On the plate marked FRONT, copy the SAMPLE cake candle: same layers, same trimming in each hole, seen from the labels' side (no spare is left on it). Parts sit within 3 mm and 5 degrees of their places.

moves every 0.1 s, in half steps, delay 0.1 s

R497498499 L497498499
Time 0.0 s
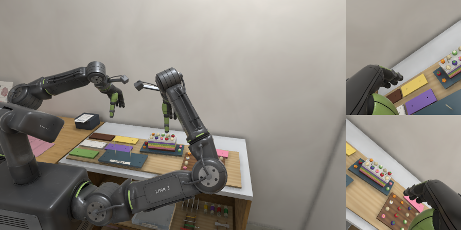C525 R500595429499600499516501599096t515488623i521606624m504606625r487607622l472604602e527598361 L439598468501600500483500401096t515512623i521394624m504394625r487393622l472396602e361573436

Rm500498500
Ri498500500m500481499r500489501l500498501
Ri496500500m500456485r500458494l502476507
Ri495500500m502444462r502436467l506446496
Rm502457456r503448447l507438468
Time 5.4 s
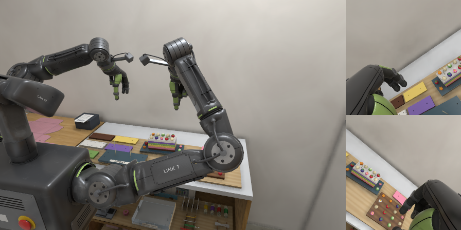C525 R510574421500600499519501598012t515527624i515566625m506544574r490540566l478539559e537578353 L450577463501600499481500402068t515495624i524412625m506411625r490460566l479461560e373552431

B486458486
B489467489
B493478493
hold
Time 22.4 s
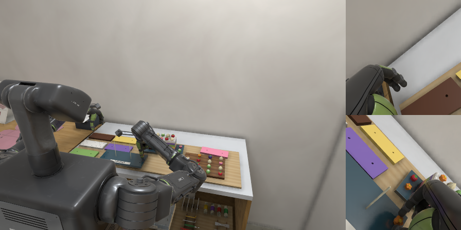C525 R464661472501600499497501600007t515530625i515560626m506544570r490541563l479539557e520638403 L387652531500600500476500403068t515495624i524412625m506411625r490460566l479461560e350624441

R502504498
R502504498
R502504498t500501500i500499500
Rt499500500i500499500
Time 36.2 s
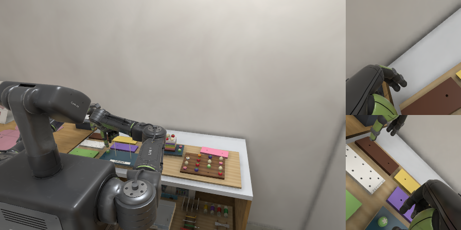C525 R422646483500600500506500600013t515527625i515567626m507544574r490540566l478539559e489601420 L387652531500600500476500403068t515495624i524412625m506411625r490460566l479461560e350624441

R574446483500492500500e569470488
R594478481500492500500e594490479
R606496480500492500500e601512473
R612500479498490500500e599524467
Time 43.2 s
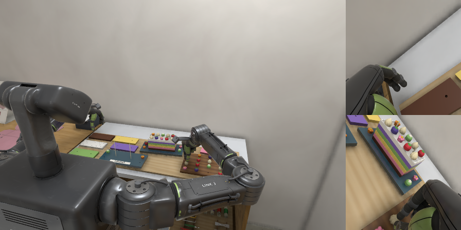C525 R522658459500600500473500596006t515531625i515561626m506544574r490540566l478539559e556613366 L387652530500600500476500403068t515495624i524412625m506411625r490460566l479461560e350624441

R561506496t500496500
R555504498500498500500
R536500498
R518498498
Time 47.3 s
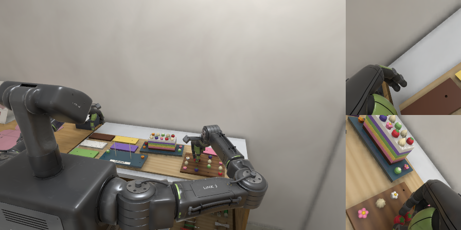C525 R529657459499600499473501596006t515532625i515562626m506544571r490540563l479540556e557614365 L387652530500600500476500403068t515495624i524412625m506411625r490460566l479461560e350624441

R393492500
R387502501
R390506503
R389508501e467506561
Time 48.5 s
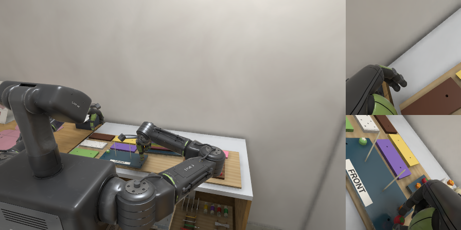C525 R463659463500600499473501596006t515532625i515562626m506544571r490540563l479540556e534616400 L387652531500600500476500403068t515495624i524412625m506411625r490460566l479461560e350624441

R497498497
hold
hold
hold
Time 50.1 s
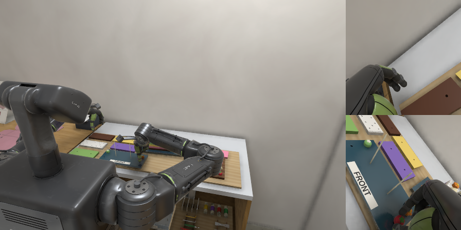C525 R462660462499600498471501596006t515532625i515562626m506544571r490540563l479540556e535616399 L387652530500600500476500403068t515495624i524412625m506411625r490460566l479461560e350624441

R500506498
R500506498
R500506498
R502504498
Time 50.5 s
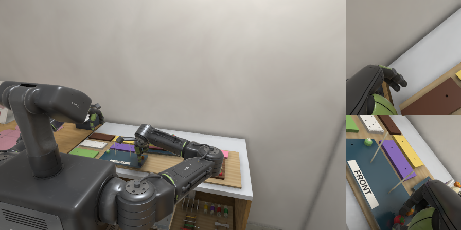C525 R462662462499600498471501596006t515532625i515562626m506544571r490540563l479540556e535617399 L387652531500600500476500403068t515495624i524412625m506411625r490460566l479461560e350624441

R502504498
R502506498
R502504498t500502499i500498499
Rt501500500i500499500
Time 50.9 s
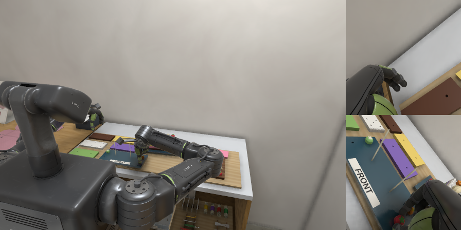C525 R462663462499600498471501596006t515532625i515562626m506544571r490540563l479540556e535618399 L387652531500600500476500403068t515495624i524412625m506411625r490460566l479461560e350624441

R500498498t500498500i500502500
Rt500496500i500505500
Rt500495500
R502498498m500500501r500500501l500500501
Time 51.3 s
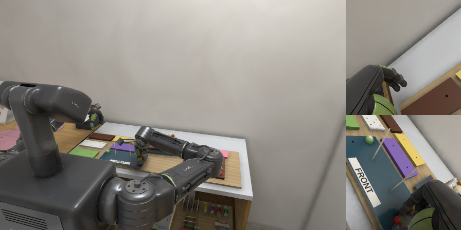C525 R462663462499600498471501596010t515529625i515565626m506544571r490540563l479540556e535618399 L387652531500600500476500403068t515495624i524412625m506411625r490460566l479461560e350624441

Ri500501500m500500502r500500502
Rt500500499i500499500l500499502
Rm500500502r500500502l501499502
Rr500500502l501499502
hold
Rm500500501l500500501
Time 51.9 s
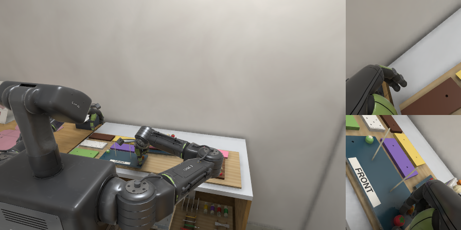C525 R462663462499600498471501596013t515527624i516566626m506544574r490540566l479539559e535618399 L387652531500600500476500403068t515495624i524412625m506411625r490460566l479461560e350624441

hold
R502490498
R505472497
R523466495
R549474489
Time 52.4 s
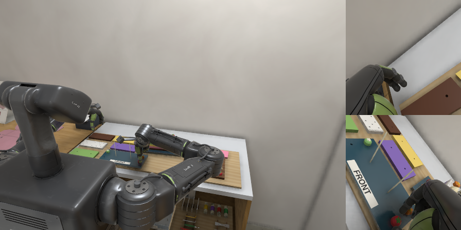C525 R463660462499600499471501596013t515527624i516566626m506544574r490540566l479539560e535617399 L387652531500600500476500403068t515495624i524412625m506411625r490460566l479461560e350624441

R577486487
R597496484
R607502482500502500500e554494430
R609502481e552488424
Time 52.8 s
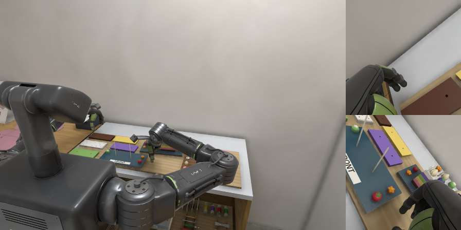C525 R480658459499600499471501596013t515527624i516566626m506544574r490540566l479539560e544615389 L387652530500600500476500403068t515495624i524412625m506411625r490460566l479461560e350624441

R609502481e543496427
R607502482e537498428
R603502483e530494434
R593502483
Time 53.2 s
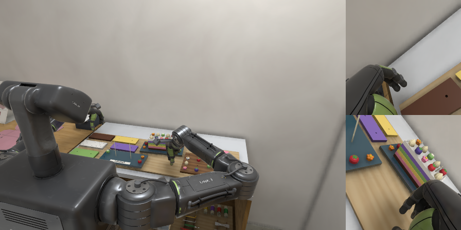C525 R506659454499600499472501596013t515527624i516566626m506544574r490540566l479539560e556613369 L387652530500600500476500403068t515495624i524412625m506411625r490460566l479461560e350624441

R575500485502502498500
R549500491
R525500494
hold
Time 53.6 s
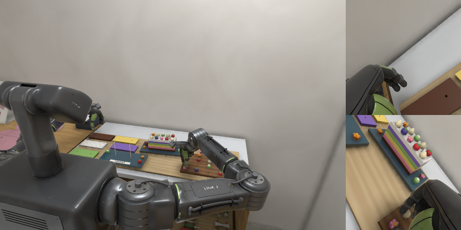C525 R518659452499600500473500596013t515527624i516566626m506544574r490540566l479539560e558613362 L387652530500600500476500403068t515495624i524412625m506411625r490460566l479461560e350624441

hold
hold
hold
hold
R496498499
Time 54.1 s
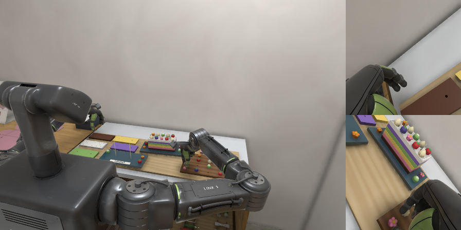C525 R518659452500600499473500596013t515527624i516566626m506544574r490540566l479539560e558613361 L387652530500600500476500403068t515495624i524412625m506411625r490460566l479461560e350624441

hold
hold
hold
R500504498500502500500
R500512500500506500500
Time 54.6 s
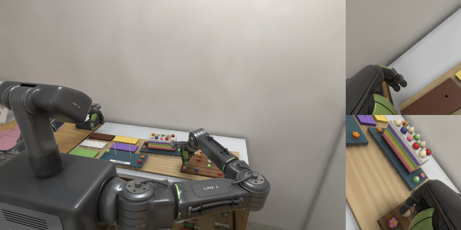C525 R518659452500600499473500596013t515527624i516566626m506544574r490540566l479539560e558613362 L387652530500600500476500403068t515495624i524412625m506411625r490460566l479461560e350624441

R500520500
R500524498
R500520498
R500510498
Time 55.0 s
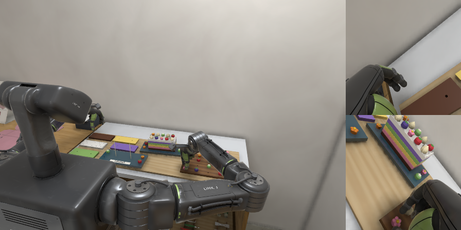C525 R518663452499600499475501597013t515527624i516566626m506544574r490540566l479539560e558614362 L387652530500600500476500403068t515495624i524412625m506411625r490460566l479461560e350624441

R498502498
hold
hold
hold
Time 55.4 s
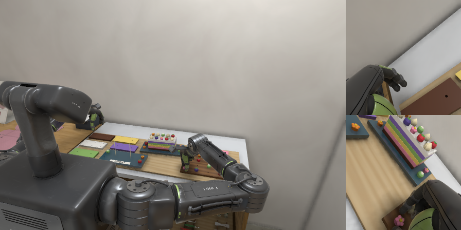C525 R518665452500600499475501597013t515527624i516566626m506544574r490540566l479539560e558615362 L387652530500600500476500403068t515495624i524412625m506411625r490460566l479461560e350624441

Rt500503500i500495500
R500498498
Rt500503501i500495500
Rt499503501i500494500
Rt500504500
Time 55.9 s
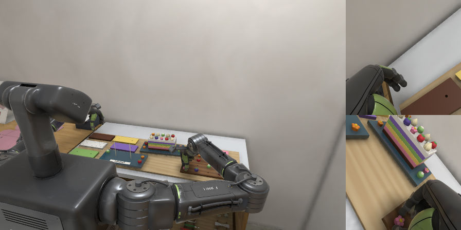C525 R518665452500600499475501597008t515530624i516562626m506544574r490540566l479539560e558615362 L387652530500600500476500403068t515495624i524412625m506411625r490460566l479461560e350624441

Rt500502499i500497499
Rt501504498i501497498m500500498r500500498l500500498
Rm500500497r500500497
Rl501500498
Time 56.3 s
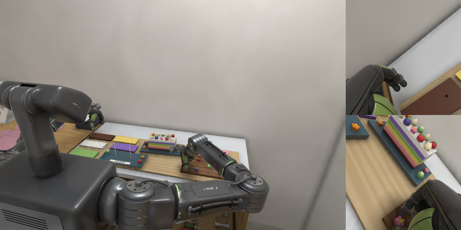C525 R518665452500600499475501597007t515530624i516560625m506544573r490540565l478539559e558615362 L387652530500600500476500403068t515495624i524412625m506411625r490460566l479461560e350624441

R500498498t500503500m500500498l501501498
hold
hold
R500490498
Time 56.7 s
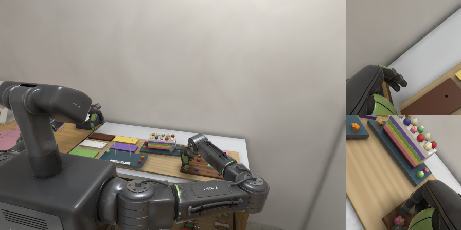C525 R518665452500600499475501597007t515530625i516560625m506544571r490540563l479540556e558615362 L387652530500600500476500403068t515495624i524412625m506411625r490460566l479461560e350624441

R500478498
R498464498
R492456500
R466456504
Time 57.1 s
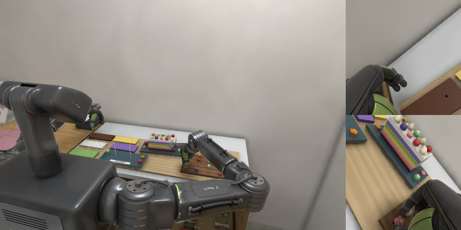C525 R517659452500600499475501597007t515530625i516560625m506544571r490540563l479540556e558613362 L387652530500600500476500403068t515495624i524412625m506411625r490460566l479461560e350624441

R435458511
R411462516e479484562
R398464519500498500500e473484570
R393464516
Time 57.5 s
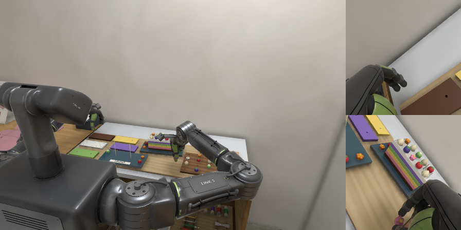C525 R503652456500600499475501597007t515530625i516560625m506544571r490540563l479540556e555611370 L387652530500600500476500403068t515495624i524412625m506411625r490460566l479461560e350624441

R391462517
R393466516
R393464518
R393466518e435478576 Le502500500
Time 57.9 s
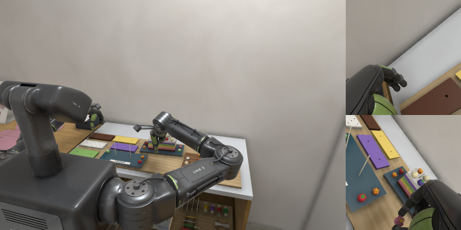C525 R480645460500600499474501597007t515530625i516560625m506544571r490540563l479540556e546608387 L387652531500600500476500403068t515495624i524412625m506411625r490460566l479461560e350624441

R393466516500498500500e430476571
R395466516e423478567
R393470516e416474562
R393484516502498502500
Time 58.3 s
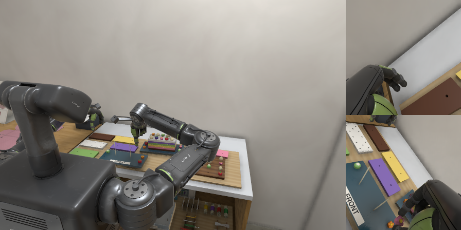C525 R454637466500600499473501596007t515530625i516560625m506544571r490540563l479540556e526602407 L387652531500600500476500403068t515495624i524412625m506411625r490460566l479461560e350624441

R393498516
R395510516
R399518515500500500500
R414540511
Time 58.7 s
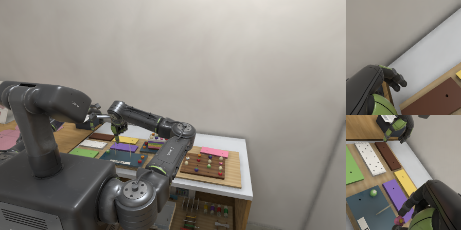C525 R430639470500600499473501596007t515530625i516560625m506544571r490540563l479540556e506602417 L387652531500600500476500403068t515495624i524412625m506411625r490460566l479461560e350624441

R428564510e437530519
R443576509e445534512
R452574507
R468558503
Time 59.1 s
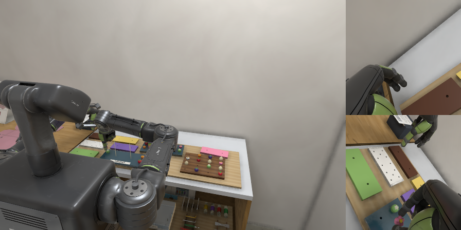C525 R417655473501600499473501596007t515530625i516560625m506544571r490540563l479540556e494609420 L387652530500600500476500403068t515495624i524412625m506411625r490460566l479461560e350624441

R482532500
R493514497
hold
hold
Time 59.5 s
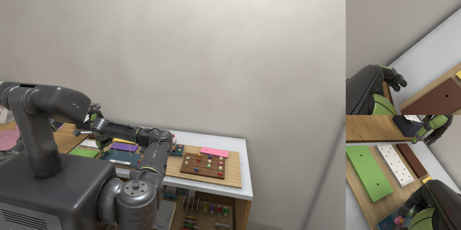C525 R414659474500600499473501596007t515530625i516560625m506544571r490540563l479540556e491612420 L387652531500600500476500403068t515495624i524412625m506411625r490460566l479461560e350624441

R503498497500498500500
hold
R502498500498500500500
R504500501496504499500
R504502499
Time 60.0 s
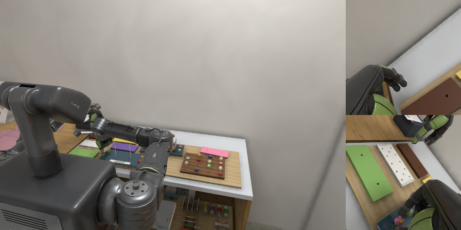C525 R414660474501600498472502596007t515530625i516560625m506544571r490540563l479540556e491612420 L387652531500600500476500403068t515495624i524412625m506411625r490460566l479461560e350624441

R502502500
R502504498
R502504498
R502504498
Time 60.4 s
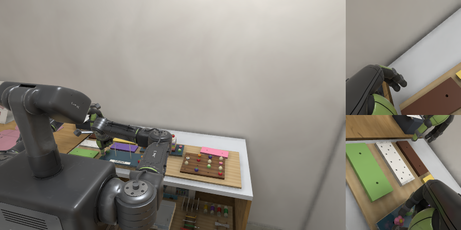C525 R414661474501600497473503596007t515530625i516560625m506544571r490540563l479540556e490612420 L387652531500600500476500403068t515495624i524412625m506411625r490460566l479461560e350624441

R502504498
R502506498
R502506498
R502504498
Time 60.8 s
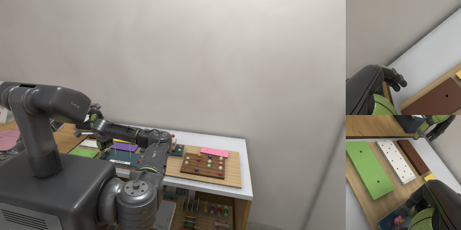C525 R414662474501600497473503596007t515530625i516560625m506544571r490540563l479540556e490613420 L387652531500600500476500403068t515495624i524412625m506411625r490460566l479461560e350624441

R502502498
R502502498t501502500i500499500
Rt500501500i500499500
Rt500498500i500502500
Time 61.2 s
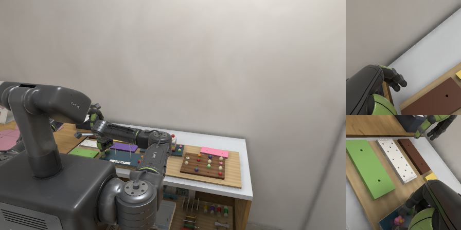C525 R414664474501600497473503596007t515530625i516561625m506544571r490540563l479540556e490614420 L387652531500600500476500403068t515495624i524412625m506411625r490460566l479461560e350624441

R502498498t500496500i500504500
hold
Rm500500501l500500501
Rt500500499i499502500m500500502r500500502
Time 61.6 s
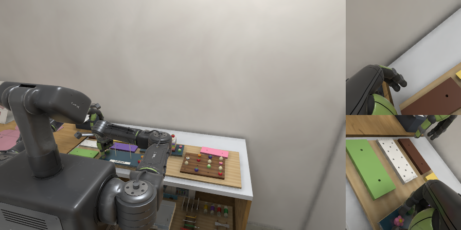C525 R414664474501600497473503596013t515526625i516564625m506544571r490540563l479540557e490614420 L387652531500600500476500403068t515495624i524412625m506411625r490460566l479461560e350624441

Rl500500502
Rm500500502r500500502
hold
Rr500500501l500499501
Rm500500501
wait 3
R505498497
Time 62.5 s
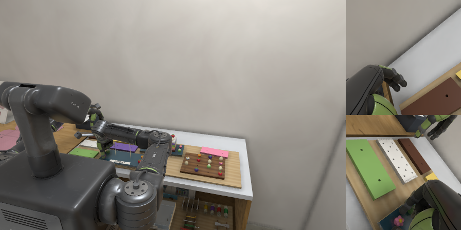C525 R414664474501600497473503596013t515527624i515566625m507544574r490540566l478539559e490614420 L387652531500600500476500403068t515495624i524412625m506411625r490460566l479461560e350624441

hold
hold
hold
R503478497 L509512496
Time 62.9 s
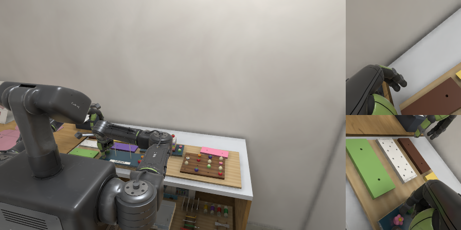C525 R415664474501600497473503596013t515527624i515566625m507544574r490540566l478539559e491614420 L387652531500600500476500403068t515495624i524412625m506411625r490460566l479461560e350624441

R510456498500502500500 L519528492
R529434502500504500500 L528544489
R555424506500506500500e538458497 L532550489
R578432509500506500500e559460489 L526542490
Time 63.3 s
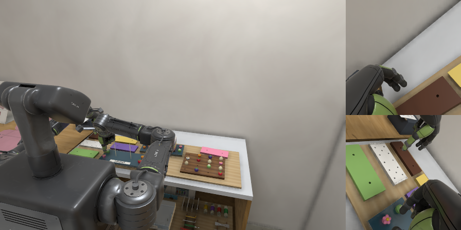C525 R421651475501600497476503597013t515527624i515566625m507544574r490540566l478539559e496607420 L392661529500600500476500403068t515495624i524412625m506411625r490460566l479461560e352629440

R592446510500508500500 L517524492
R601454510500510500500 L509510496
R601458512500510500500
R601468512500510500500
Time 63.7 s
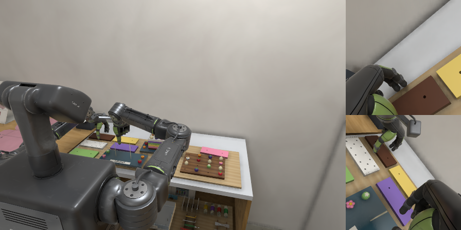C525 R442641477500600498483502598013t515527624i515566625m507544574r490540566l478539559e511603415 L394665528500600500476500403068t515495624i524412625m506411625r490460566l479461560e352631440

R606478513502510500500e563492471
R607490512502510500500e564494467
R609496512500510500500
R607498512500510500500
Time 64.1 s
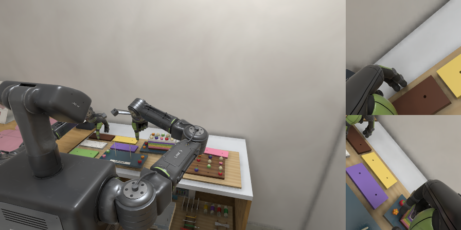C525 R462638480500600498490502599013t515527624i515566625m507544574r490540566l478539559e522602410 L394665528500600500476500403068t515495624i524412625m506411625r490460566l479461560e352631439

R607500512500512498500
R607500512500512498500
R609500512502510500500
R609498512502510500500
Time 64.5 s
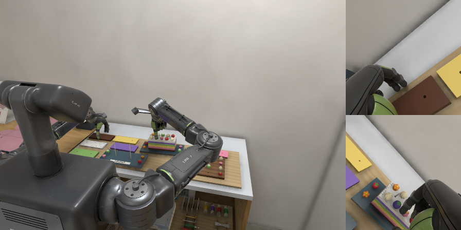C525 R488639483500600499499501600013t515527624i515566625m507544574r490540566l478539559e535604400 L394665528500600500476500403068t515495624i524412625m506411625r490460566l479461560e352631439

R607500510500510500500e530498471
R605504511500510500500
R606508513502512500500
R604514513502512500500
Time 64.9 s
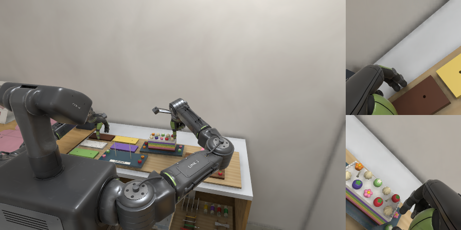C525 R509639485500600499505501600013t515527624i515566625m507544574r490540566l478539559e540604395 L394665528500600500476500403068t515495624i524412625m506411625r490460566l479461560e352631440

R605518511500510500500
R605518511500510500500
R605518511502510498500e506506492
R603518511502510498500e502502498
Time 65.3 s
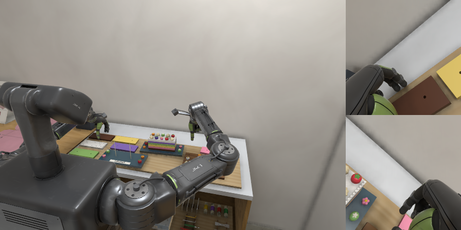C525 R535644488500600499514501599013t515527624i515566625m507544574r490540566l478539559e544607390 L394665528500600500476500403068t515495624i524412625m506411625r490460566l479461560e352631440

R601518512502512500500
R594518509502510500500
R582514508500508500500
R559508505500506500500
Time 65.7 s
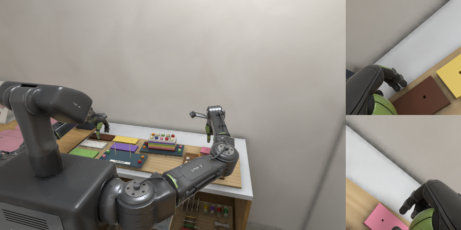C525 R554648490500600500521500598013t515527624i515566625m507544574r490540566l478539559e543608391 L394665528500600500476500403068t515495624i524412625m506411625r490460566l479461560e352631439

R533502503502504498500
R515500501502502498500
hold
hold
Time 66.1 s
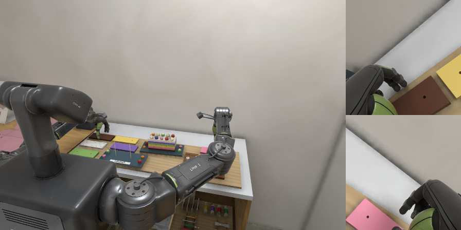C525 R561649491500600500523500597013t515527624i515566625m507544574r490540566l478539559e541609393 L394665528500600500476500403068t515495624i524412625m506411625r490460566l479461560e352631439

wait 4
R497496497
hold
hold
hold
L500502498500502500500
L500508500
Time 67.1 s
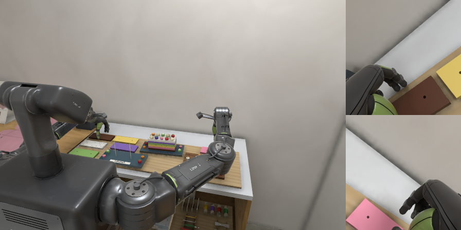C525 R561649491500600500523500597013t515527624i515566625m507544574r490540566l478539559e541609393 L394665528500600500476500403068t515495624i524412625m506411625r490460566l479461560e352631439

L500512500
L500512498
L500508498
L500504498t500494500i500506500m501506500
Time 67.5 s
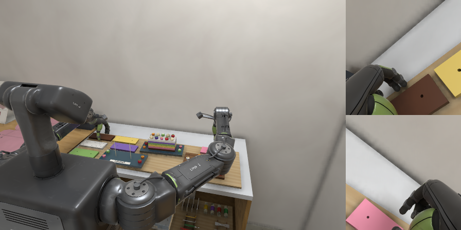C525 R561649491500600500523500597013t515527624i515566625m507544574r490540566l478539559e541609393 L394668529500600500475500403068t515495624i524412625m506411625r490460566l479461560e352632439

L500502498t500488500i500512500m501512500
Lt500488500i500512500m500512500
L497500497t500494500i500512500m500512500
Li500502500m500501500
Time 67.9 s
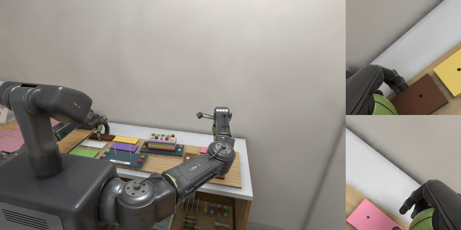C525 R561649491500600500523500597013t515527624i515566625m507544574r490540566l478539559e541609393 L394668529500600500475500403054t515490625i524420626m506421626r490460566l479461560e353632439

Lt501484498i499505499m500504498r500500497l500499498
L500500498t502472496i499508499m499507497l501500497
Lt502472495i499511498m499511497r500500497l501500497
R498498498 L500496498t502472495i499515498m499514497r500500497l501499497
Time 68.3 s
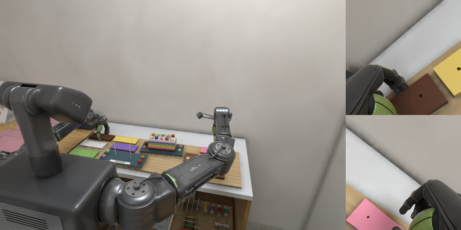C525 R561649491500600500523500597013t515527624i515566625m507544574r490540566l478539559e541609393 L394668529500600500475500403053t515487624i524420626m506420625r490460564l479461558e352632439

L500490498r500500497l501500497
L499480496l500500498
L508468488r500500497l500500498
L517460476
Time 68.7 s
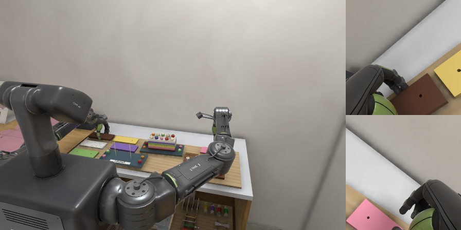C525 R561649491500600500523500597013t515527624i515566625m507544574r490540566l478539559e541609393 L395665528500600500475500403052t515488624i524420625m506420625r490460560l479460554e352632439

L536454451m500513497r500499497l500499498
L553452428
L562452420
L561452418r500499499l500499499
